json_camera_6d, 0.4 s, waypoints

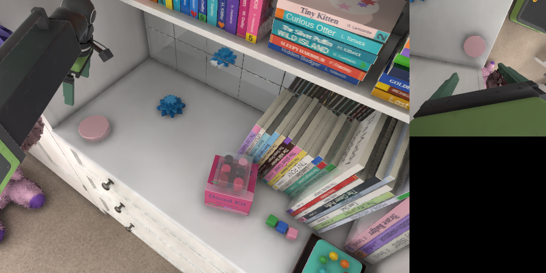R -378 -148 873, -34 55 76, -11 78 -61, 110. Camera 816, 1 -61 -79
{"arm": {"position": [-0.378, -0.148, 0.873], "rotation": [0.934, 0.292, 0.208, -0.109, 0.784, -0.612], "gripper": 0.110}}

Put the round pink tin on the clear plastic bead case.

{"arm": {"position": [-0.386, -0.092, 0.948], "rotation": [0.938, 0.269, 0.216, -0.085, 0.786, -0.612], "gripper": 0.110}}
